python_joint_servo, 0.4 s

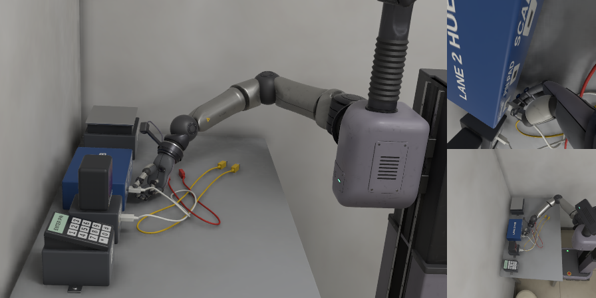R joints 94 58 73 102 107 29 -26, 575 -78 39, 55 83 -7, 0 -8 -100, 3, tips 12 31 104, 20 47 105, 5 46 104, -9 36 47. Torso joints 698. Base. Camera 495 1254 649, -8 -93 -35, -100 6 6
arm.servo_j([1.647, 1.015, 1.275, 1.775, 1.864, 0.507, -0.456])
arm.gripper.move(0.003)
arm.move_thumb(0.012, 0.031, 0.104)
arm.move_index(0.020, 0.047, 0.105)
arm.move_middle(0.005, 0.046, 0.104)
arm.move_ring(-0.009, 0.036, 0.047)
torso.move(0.698)
base.move(0.000, 0.000, 0.000)

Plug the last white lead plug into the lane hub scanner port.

arm.servo_j([1.645, 0.989, 1.286, 1.738, 1.880, 0.512, -0.464])
arm.gripper.move(0.000)
arm.move_thumb(0.019, 0.071, 0.075)
arm.move_index(0.015, 0.024, 0.093)
arm.move_middle(0.003, 0.024, 0.089)
